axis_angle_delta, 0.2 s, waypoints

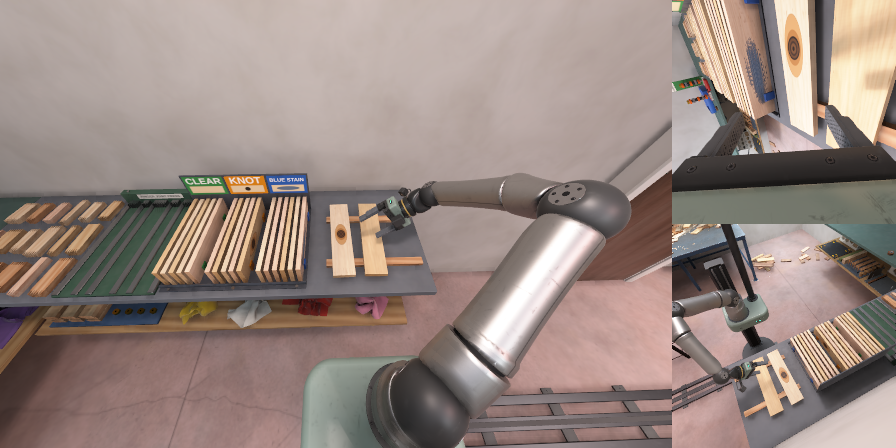R 531 8 142, -4 79 -61, -3 -61 -79, 96. Base. Camera 11 147 738, 67 -2 -74, -3 -100 0

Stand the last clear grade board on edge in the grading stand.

position: 0.0 -3.2 -1.2; rotation: 0.99 -0.09 -0.06 9.0
